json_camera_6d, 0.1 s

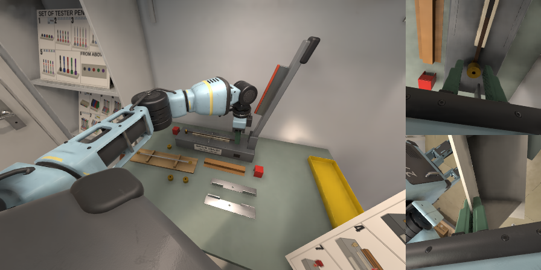R 398 204 71, -47 78 42, 82 21 53, 3. L 155 15 609, 6 78 62, 29 -61 74, 32. Base. Head 37 39. Camera 484, 0 -78 -63
{"right": {"position": [0.398, 0.204, 0.071], "rotation": [-0.328, -0.594, 0.735, 0.819, 0.209, 0.534], "gripper": 0.003}, "left": {"position": [0.155, 0.015, 0.609], "rotation": [-0.955, -0.138, 0.262, 0.290, -0.605, 0.741], "gripper": 0.032}, "base": [0.000, 0.000, 0.000], "head": [0.641, 0.681]}

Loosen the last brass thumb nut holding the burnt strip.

{"right": {"position": [0.398, 0.203, 0.071], "rotation": [-0.328, -0.593, 0.735, 0.817, 0.213, 0.536], "gripper": 0.000}, "left": {"position": [0.155, 0.015, 0.609], "rotation": [-0.955, -0.137, 0.263, 0.291, -0.606, 0.740], "gripper": 0.003}, "base": [0.000, 0.000, 0.000], "head": [0.640, 0.680]}
